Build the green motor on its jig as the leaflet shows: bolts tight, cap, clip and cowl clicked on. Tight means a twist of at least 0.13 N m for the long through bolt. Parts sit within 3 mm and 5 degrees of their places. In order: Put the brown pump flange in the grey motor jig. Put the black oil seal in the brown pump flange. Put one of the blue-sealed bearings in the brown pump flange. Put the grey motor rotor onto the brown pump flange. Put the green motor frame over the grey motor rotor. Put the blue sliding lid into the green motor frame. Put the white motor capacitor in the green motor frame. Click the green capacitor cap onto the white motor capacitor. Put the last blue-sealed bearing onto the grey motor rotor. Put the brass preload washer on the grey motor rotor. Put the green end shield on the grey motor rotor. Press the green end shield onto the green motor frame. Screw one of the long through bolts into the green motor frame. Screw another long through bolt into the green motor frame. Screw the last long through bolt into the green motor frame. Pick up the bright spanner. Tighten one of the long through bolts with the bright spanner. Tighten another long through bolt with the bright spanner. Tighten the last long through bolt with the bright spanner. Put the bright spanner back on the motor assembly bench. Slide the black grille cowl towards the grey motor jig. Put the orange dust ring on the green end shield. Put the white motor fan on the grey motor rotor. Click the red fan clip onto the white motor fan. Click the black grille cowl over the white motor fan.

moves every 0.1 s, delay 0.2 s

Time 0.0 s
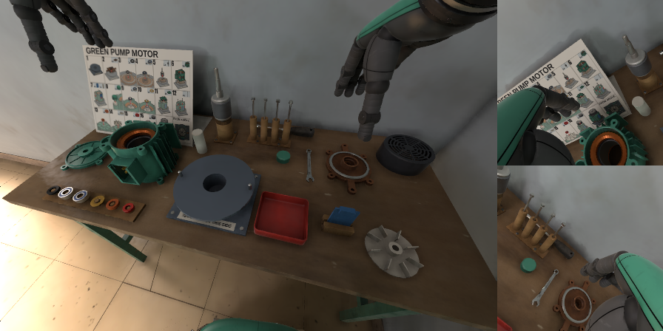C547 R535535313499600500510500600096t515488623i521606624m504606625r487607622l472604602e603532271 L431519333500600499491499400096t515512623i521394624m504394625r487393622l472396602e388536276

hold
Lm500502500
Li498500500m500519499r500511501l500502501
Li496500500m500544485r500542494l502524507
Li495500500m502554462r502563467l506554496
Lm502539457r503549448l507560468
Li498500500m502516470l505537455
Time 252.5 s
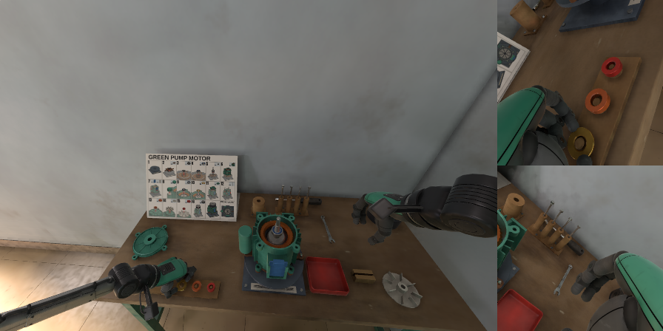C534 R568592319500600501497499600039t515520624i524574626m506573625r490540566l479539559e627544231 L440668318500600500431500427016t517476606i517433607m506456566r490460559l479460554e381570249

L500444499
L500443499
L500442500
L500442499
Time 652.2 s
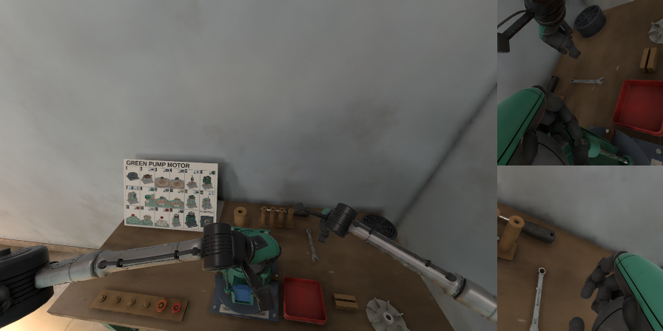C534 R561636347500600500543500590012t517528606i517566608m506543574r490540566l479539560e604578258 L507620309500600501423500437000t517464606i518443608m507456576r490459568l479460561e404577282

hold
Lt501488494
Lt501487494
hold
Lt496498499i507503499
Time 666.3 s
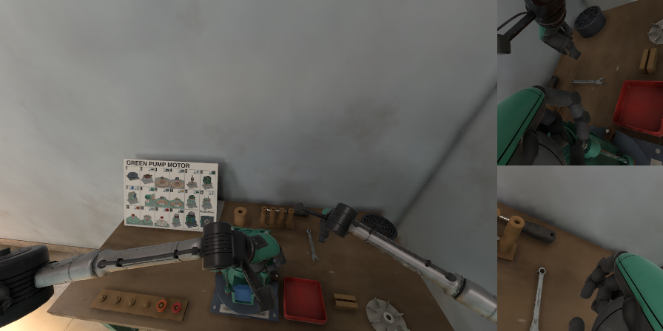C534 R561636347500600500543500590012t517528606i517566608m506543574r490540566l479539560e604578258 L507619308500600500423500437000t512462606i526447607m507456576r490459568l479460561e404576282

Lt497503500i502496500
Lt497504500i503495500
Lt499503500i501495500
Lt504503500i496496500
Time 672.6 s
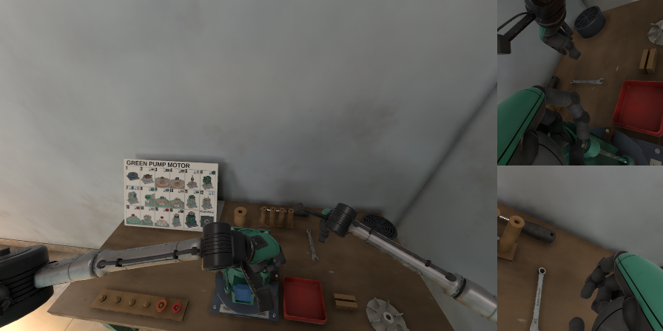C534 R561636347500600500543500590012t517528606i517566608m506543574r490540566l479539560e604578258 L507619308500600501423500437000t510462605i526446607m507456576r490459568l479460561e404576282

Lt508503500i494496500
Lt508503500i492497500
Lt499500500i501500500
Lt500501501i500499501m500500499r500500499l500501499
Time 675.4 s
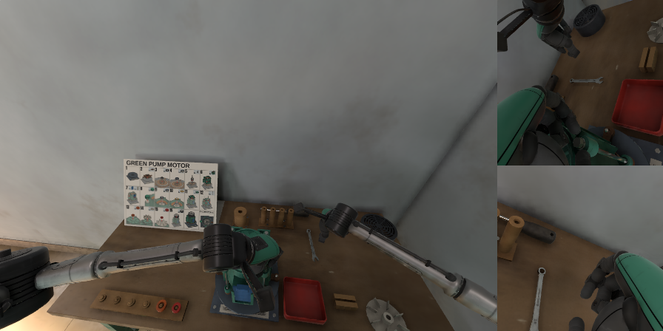C534 R561636347500600500543500590012t517528606i517566608m506543574r490540566l479539560e604578258 L507620309500600500423500437010t517471606i518435608m507456574r490459566l479461560e404577282

hold
L500499500
hold
L500499500
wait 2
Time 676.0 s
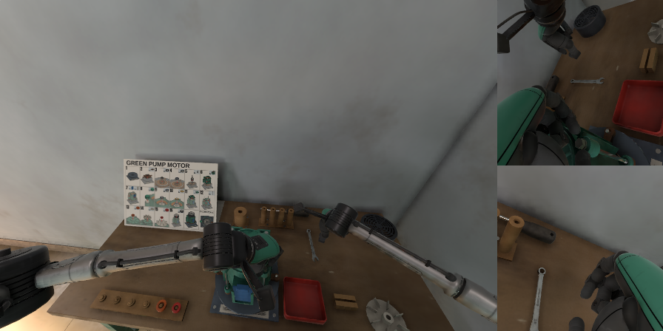C534 R561636347500600500543500590012t517528606i517566608m506543574r490540566l479539560e604578258 L507619309500600500423500437010t517471606i518435608m507456574r490459566l479461560e404577282

Lt500495500i500505500
hold
Li500505500
Li500505500
Lt500499500i500505500
Lt500498500i500505500
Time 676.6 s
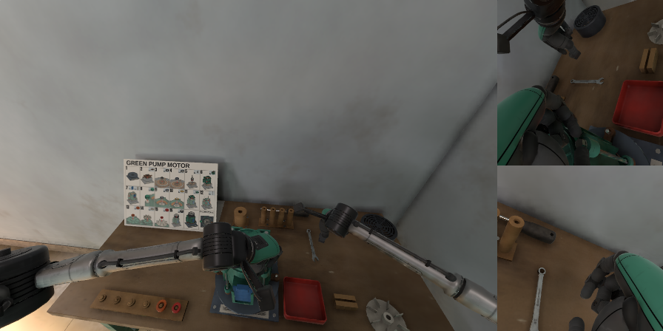C534 R561636347500600500543500590012t517528606i517566608m506543574r490540566l479539560e604578258 L507619309500600500423500437003t517466606i518441608m507456574r490459566l479461560e404577282

Lt500501500i500501499
Lt501499498i501504497r500500499l500500499
Lt501495497i501507496m500500497r500500497l500500497
Lt501492496i502509495l501500497
Lm500500497r500500497
Lt501491496i502510495m500500497r500500497l501499498
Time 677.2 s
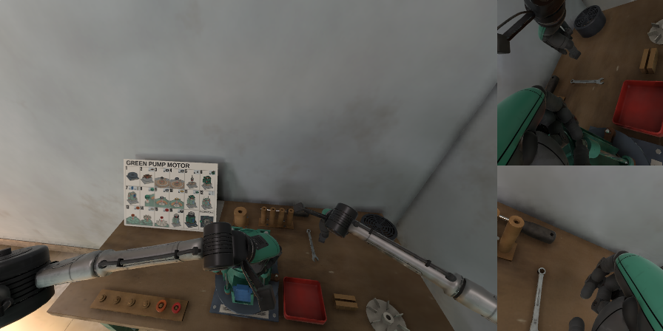C534 R561636347500600500543500590012t517528606i517566608m506543574r490540566l479539560e604578258 L507619309500600500423500437000t518465605i519444608m507456572r490459564l479461558e404577282

Lm500500497l500500498
Lt501492497i501509496m500500497r500500497l500500498
Lt501491496i501510495m500500497r500500497l500500498
Lm500500497l500499498
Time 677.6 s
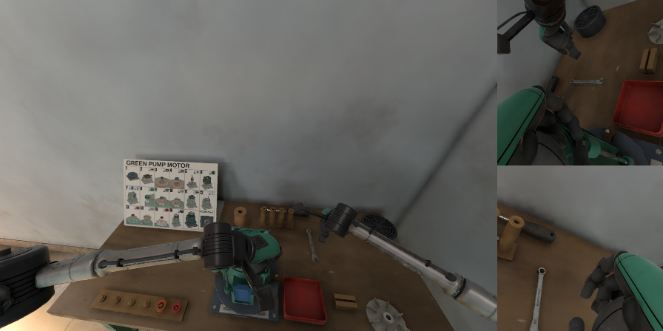C534 R561636347500600500543500590012t517528606i517566608m506543574r490540566l479539560e604578258 L507619309500600500423500437000t517465606i519444608m507456568r490460561l479460555e404577282

Lm500500497r500499497l500499498
Lm500500497l500499498
hold
Lm500499499r499499499l500499499
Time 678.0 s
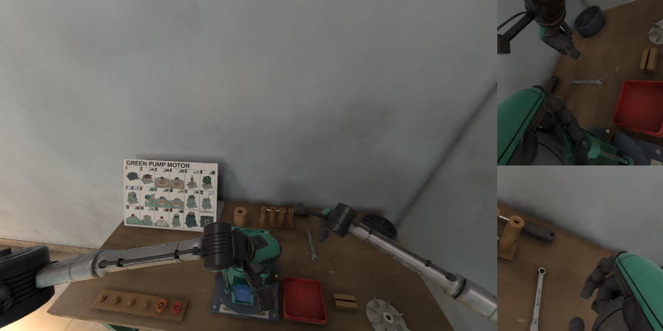C534 R561636347500600500543500590012t517528606i517566608m506543574r490540566l479539560e604578258 L507619309500600500423500437000t517465606i518444608m507456564r490459557l479459552e404577282

L499500500500501500500
L500500500500507500500
L500500500500513500500
L500500500500516500500
L499500500500516500500
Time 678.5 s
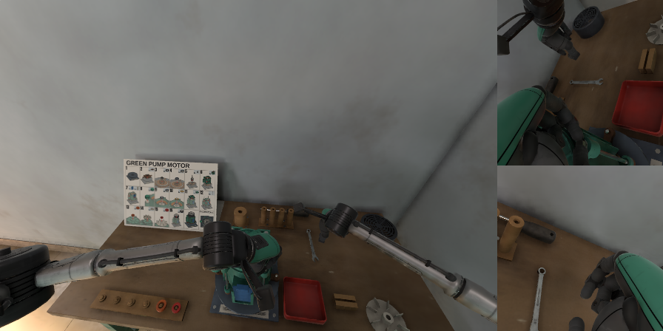C534 R561636347500600500543500590012t517528606i517566608m506543574r490540566l479539560e604578258 L507619309500600500419500441000t516465606i518444608m507455563r490458557l478458551e403575283

L500500500500517500500
L500500500500517500500
L500499500500517500500
L500500500500517500500t502493496i502508495r500499499l500500499
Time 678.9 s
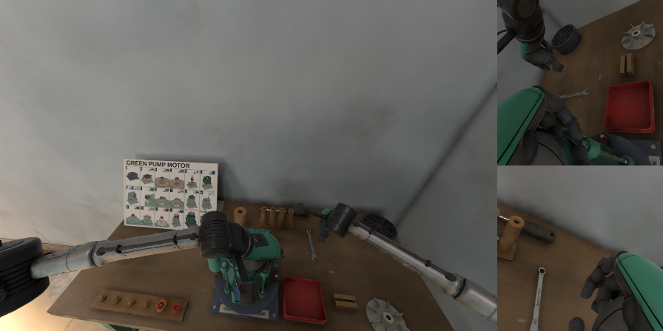C534 R561636347500600500543500590012t517528606i517566608m506543574r490540566l479539560e604578258 L507619309500600500408500461000t517465606i518444608m507455563r490458557l478458551e402572284

L500500500500517500500t502492496i502509495
L500500500500516500500t502493496i502508495
L500499500500516500500t502492496i502509495
L500499500500516500500t502493496i501508495
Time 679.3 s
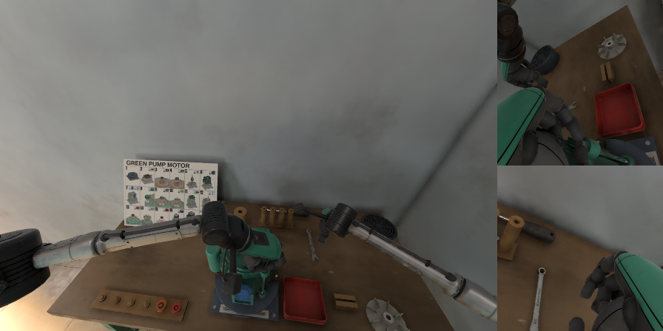C534 R561636347500600500543500590012t517528606i517566608m506543574r490540566l479539560e604578258 L508619309500600500402500481000t517465606i519444608m507455563r490457556l478458551e403570286

L500500499500517500500t501496498i500505497m500500499
L500500499500517500500t501497498i499504497
L500500500500517500500
L500500500500516500500m500500501r500500501l501500501
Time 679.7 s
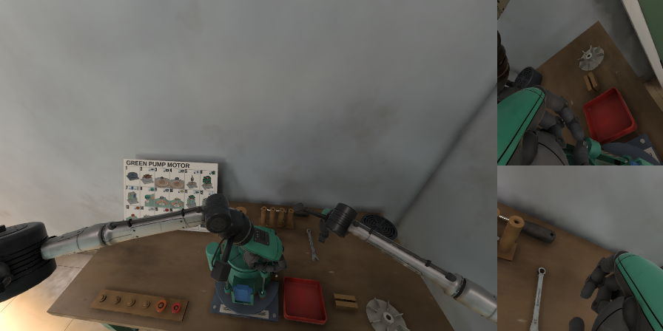C534 R561636347500600500543500590012t517528606i517566608m506543574r490540566l479539560e604578258 L508619309500600500400500504000t517465606i519444608m507455563r490457556l478458551e404569288

L500500500500516500500t501497499
L500500500500516500500
L500500500500510500500
hold
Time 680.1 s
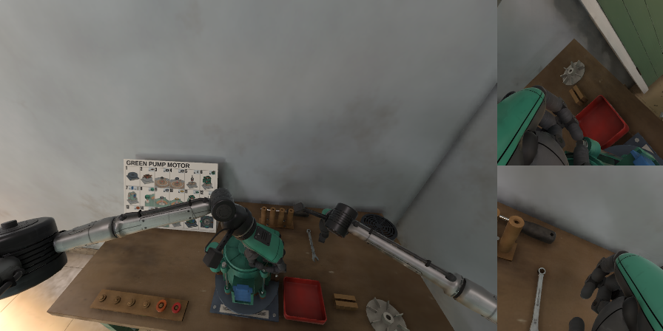C534 R561636347500600500543500590012t517528606i517566608m506543574r490540566l479539560e604578258 L508619309500600500404500529001t517465606i519444608m507455563r490457557l478458551e408568291

hold
L499500500500503500500
L500500500500517501500
L500500500501532501500t500496498
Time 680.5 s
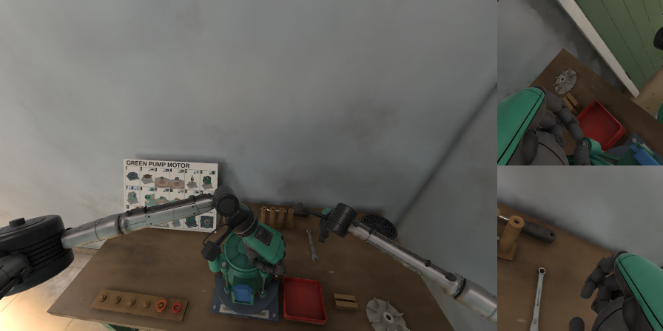C534 R561636347500600500543500590012t517528606i517566608m506543574r490540566l479539560e604578258 L508619309500600500406500535001t518465606i519444608m507455563r490457557l478458551e409569291

L500500500500541500500
L500500500500544500500i501505498r500500499
L500500500500544501500t500495497i501506497
L500500500500544501500t500494497i501507497
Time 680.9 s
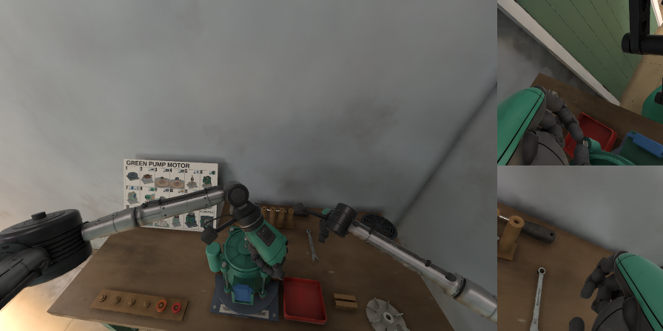C534 R561636347500600500543500590012t517528606i517566608m506543574r490540566l479539560e604578258 L508619309500600501425499566001t517465606i519444608m507455563r490457557l478458551e416568295

L500500500500543501500t501493497i502508496
L501500500500543501500t501492496i502509495m500500499
L501500500500543501500t501491496l500500499
L500500501500544501500
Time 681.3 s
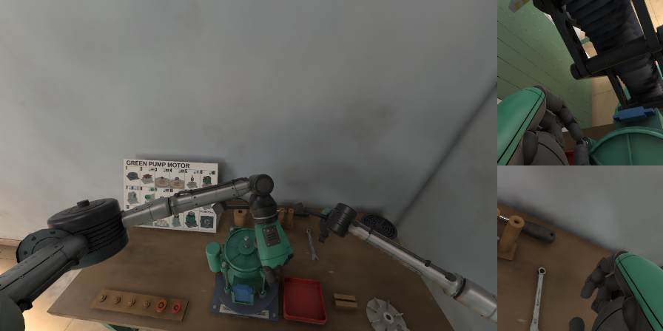C534 R561636347500600500543500590012t517528606i517566608m506543574r490540566l479539560e604578258 L508619308500600500484500599000t517465606i519444608m507455563r490457556l478458551e434566302

L500500500501544501500
L500500500501543501500
L500501500501542501500
L500501500500540501500
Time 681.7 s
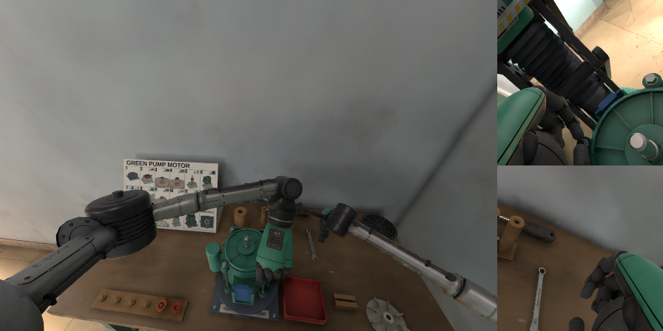C534 R561636347500600500543500590012t517528606i517566608m506543574r490540566l479539560e604578258 L508619308500600500543500590000t517464606i519444608m507455562r490457556l478458551e446563304

L500501500500539501500
L500501500500529501500
hold
L500501500501503500500
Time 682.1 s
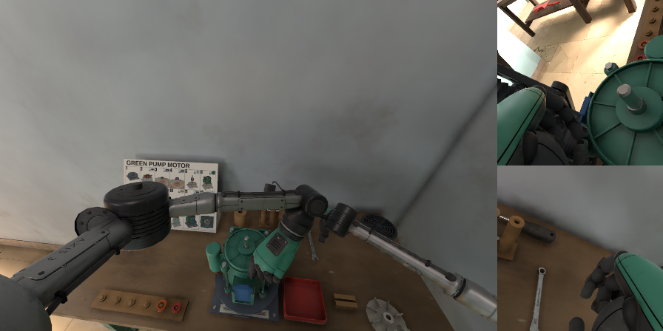C534 R561636347500600500543500590012t517528606i517566608m506543574r490540566l479539560e604578258 L508619308500600500584500554000t517464606i519444608m507455562r490457556l478458551e452558305

hold
hold
L500500500500500500500t501495497i501506497
Lt500499499i500502499
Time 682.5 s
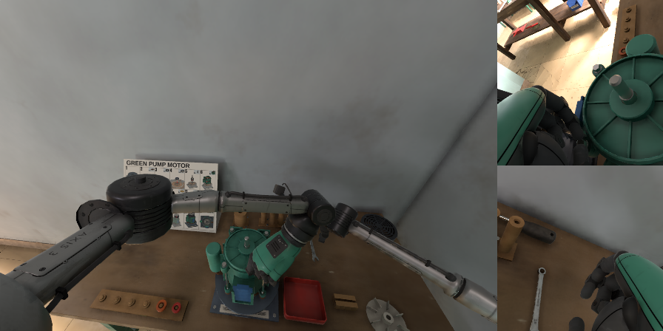C534 R561636347500600500543500590012t517528606i517566608m506543574r490540566l479539560e604578258 L508619308500600500587500549000t517464606i519444608m507455562r490457556l478458551e452557305

Lt500501500i500499500
Lt500502500i500498500
Lt500503500i500497500
Lt500502500
Lt500500501i499497500m500501502r500501502l500501501
Lm500501507r500501504l500501503
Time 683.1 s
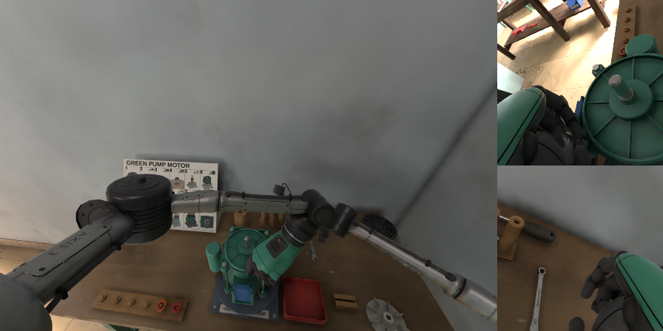C534 R561636347500600500543500590012t517528606i517566608m506543574r490540566l479539560e604578258 L508619308500600500587500549004t517467606i519441608m507455562r490457556l478458551e452557305

Lm500502507l501502506
Li499500500m499501507r500501506l500501504
Lm499500505l500500502
Lr500501505l500500502
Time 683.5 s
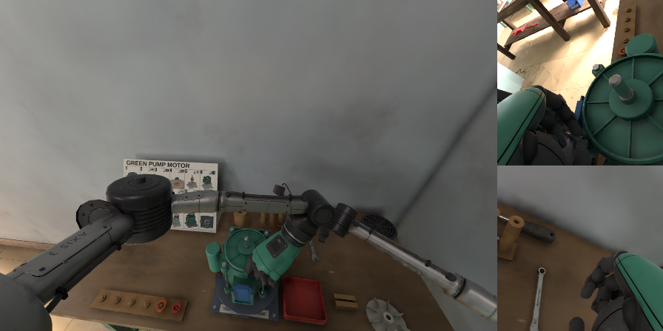C534 R561636347500600500543500590012t517528606i517566608m506543574r490540566l479539560e604578258 L508619308500600500587500549003t517466607i518439608m507457569r490459560l478460555e452557305

Lr500500502
L500499500500491500500m500500502r500500502
L500499500500478500500l501500502
L500500501500469500500
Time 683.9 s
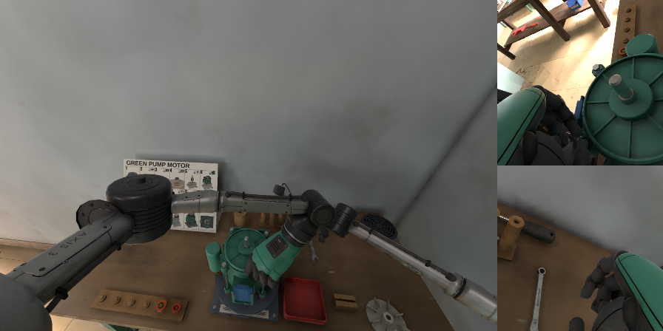C534 R561636347500600500543500590012t517528606i517566608m506543574r490540566l479539560e604578258 L508619308500600500587500549003t517466607i518439608m506457573r490460565l478460557e452557305

L500500501500467499500
L499500501500467499500l500501501
L499500501500467499500
L499500501500467499500
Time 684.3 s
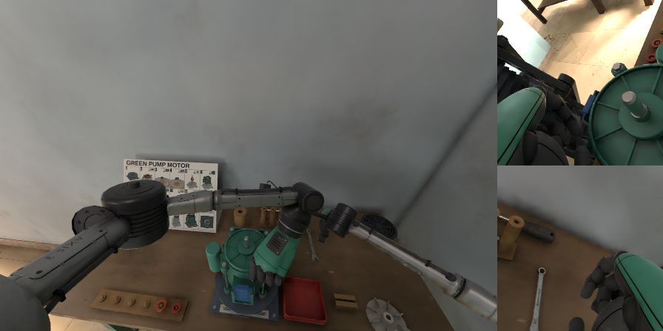C534 R561636347500600500543500590012t517528606i517566608m506543574r490540566l479539560e604578258 L508619308499600500564500577003t517466607i518439608m506457574r490460566l479460559e449560305

L500499500500467499500
L500499500500467499500
L500500500500467499500
L499500500500467499500
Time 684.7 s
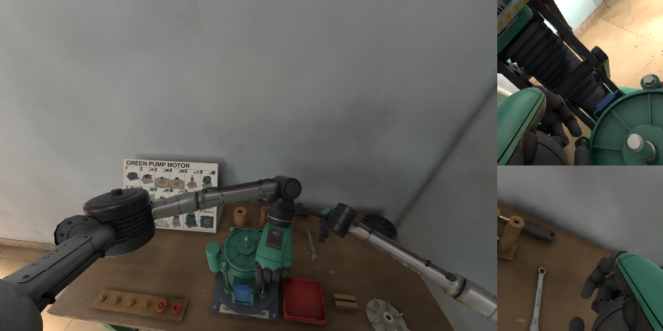C534 R561636347500600500543500590012t517528606i517566608m506543574r490540566l479539560e604578258 L508619308500600501517499599003t517466607i518439608m506457574r490460566l479461560e439565303

L499500499499467499500
L499500499499467499500
L500500499500467499500
L500500500500467500500
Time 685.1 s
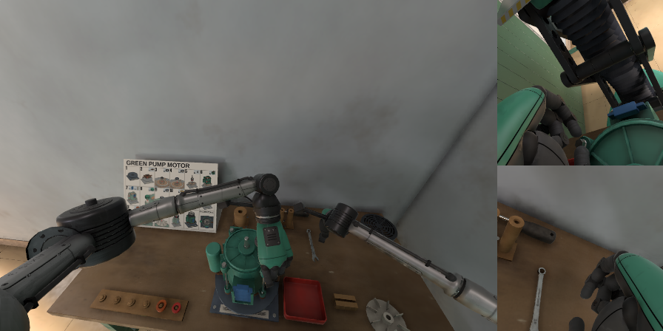C534 R561636347500600500543500590012t517528606i517566608m506543574r490540566l479539560e604578258 L507619308500600501477499597003t517466607i518439608m506457574r490460566l479461560e431568300

L500500500500467499500
L500500500500467499500
L500500500500467499500
L500500500500467499500
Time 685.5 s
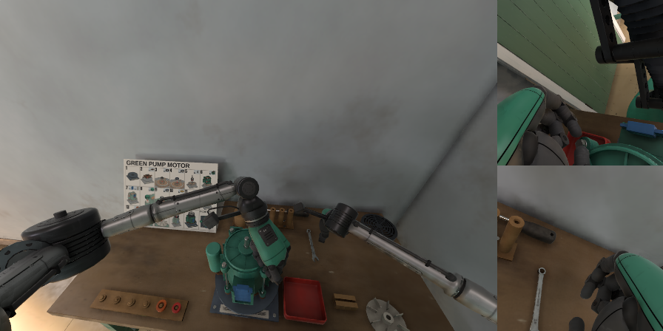C534 R561636347500600500543500590012t517528606i517566608m506543574r490540566l479539560e604578258 L507619308500600500435499576003t517466606i518439608m506457574r490460566l479461560e420570296

L499500500500467499500
L499499499500466499500
L500499499500467500500
L501499499500467500500
